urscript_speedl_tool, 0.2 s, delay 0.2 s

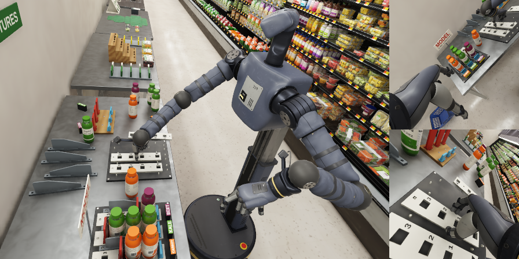R -164 881 927, 0 100 0, -20 0 98, 41, tips 15 18 125, 24 74 126, 7 74 125, -10 40 66, -21 39 60. L 244 603 448, 0 100 0, 100 0 -6, 96, tips 15 12 123, 23 -106 124, 6 -106 125, -10 -40 66, -21 -39 59. Base. Camera 921, 9 59 80, 99 -16 0

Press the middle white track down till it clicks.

speedl(in_tool([0.001, 0.002, 0.003, 0.00, 0.00, 0.00]), a=5) # right
rq_move(183) # right
set_thumb([0.000, 0.016, -0.002]) # right
set_index([-0.003, -0.013, -0.003]) # right
set_middle([0.000, -0.015, -0.003]) # right
set_ring([0.000, 0.000, 0.000]) # right
set_little([0.000, 0.000, 0.000]) # right
speedl(in_tool([0.000, 0.000, 0.000, 0.00, 0.00, 0.00]), a=5) # left
rq_move(0) # left
set_thumb([0.000, 0.000, 0.000]) # left
set_index([0.000, 0.000, 0.000]) # left
set_middle([0.000, 0.000, 0.000]) # left
set_ring([0.000, 0.000, 0.000]) # left
set_little([0.000, 0.000, 0.000]) # left
set_base([0.000, 0.000, 0.00])
